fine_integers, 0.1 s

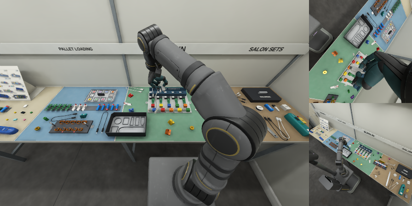R 398 118 389, 7 -69 -72, 31 70 -64, 3, tips 14 27 91, 16 48 92, 6 38 53. Base. Head 0 48. Camera 17 160 698, 67 0 -74, 0 -100 0
39781,11831,38864,3918,27289,-10814,330,1390,2670,9052,1589,4756,9244,555,3765,5268,0,0,0,1,8392

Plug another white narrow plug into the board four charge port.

40114,13228,39145,3959,26885,-10759,0,1593,3375,8751,1713,3954,8741,558,3742,5290,12,0,1,-6,8393
